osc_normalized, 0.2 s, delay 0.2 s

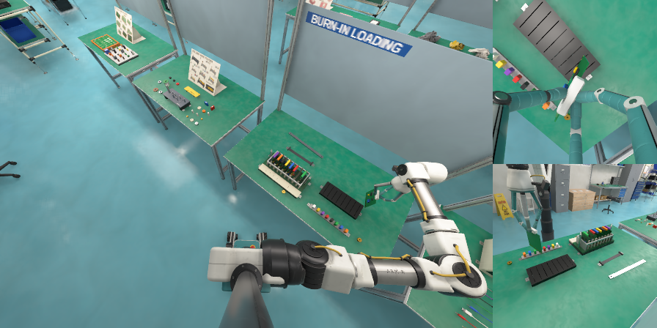R 351 -726 299, 0 -1 -100, -38 -92 1, 6, tips 0 -17 198, 4 4 198, -4 4 199. Base. Camera 38 -12 1198, 48 2 -88, 3 -100 -1

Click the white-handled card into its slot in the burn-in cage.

[0.151, 0.258, -0.002, -0.008, 0.001, 0.510, 0.77, 0.000, 0.000, 0.000, 0.000, 0.000, 0.000, 0.000, 0.000, 0.000, 0.000, 0.000, 0.000]
